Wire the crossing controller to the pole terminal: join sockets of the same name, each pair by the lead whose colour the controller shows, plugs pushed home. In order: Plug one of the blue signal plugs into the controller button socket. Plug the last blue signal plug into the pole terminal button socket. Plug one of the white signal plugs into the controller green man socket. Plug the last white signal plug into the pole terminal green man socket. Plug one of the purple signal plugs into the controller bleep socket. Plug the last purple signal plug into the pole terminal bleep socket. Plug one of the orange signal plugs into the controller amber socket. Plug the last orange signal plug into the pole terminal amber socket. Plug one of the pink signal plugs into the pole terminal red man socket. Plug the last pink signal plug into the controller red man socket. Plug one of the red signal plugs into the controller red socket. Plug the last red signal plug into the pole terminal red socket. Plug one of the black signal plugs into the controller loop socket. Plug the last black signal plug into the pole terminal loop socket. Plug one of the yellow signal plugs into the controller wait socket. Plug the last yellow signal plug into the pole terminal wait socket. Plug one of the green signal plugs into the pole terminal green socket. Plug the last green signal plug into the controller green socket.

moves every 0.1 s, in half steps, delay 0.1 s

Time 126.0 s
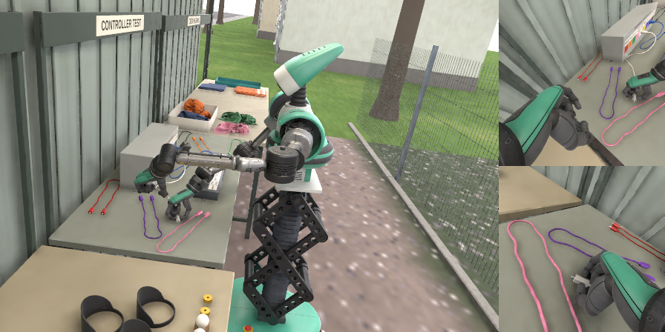C520 R450700608507596473403499474001t518534606i519558607m506543565r490540558l478541553e513653702 L437644551515596525586500448014t517474606i517432608m506456574r490460566l479461559e532594526

R500470502
R500442508
R501420518m500501499r499501499
R501402532
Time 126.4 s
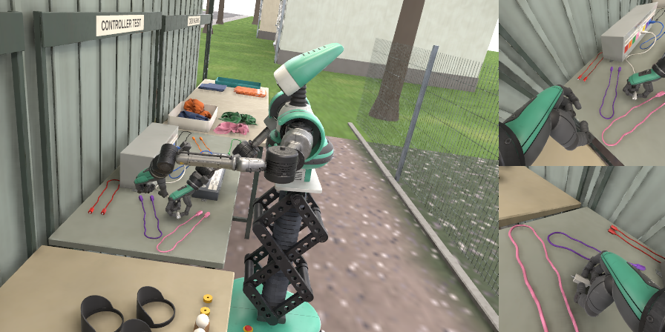C520 R450694608507596473403499474002t518535606i519558607m506544563r490541557l478542551e512652703 L437644551515596525586500448014t517474606i517432608m506456574r490460566l479461559e532594526

R503394544e479482537
R503388548e475478537
R501390548e475476531
R501398544e477478523
